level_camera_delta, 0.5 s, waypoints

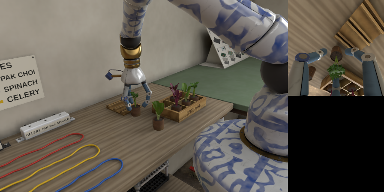R -54 338 767, 0 100 0, 56 0 83, 54, tips 0 -35 147, 31 17 146, -30 18 147. Base. Camera 1186, -2 37 93, 100 5 0

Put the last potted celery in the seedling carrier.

R501507500500500500493t500506500i495497500m505498500 B500500500
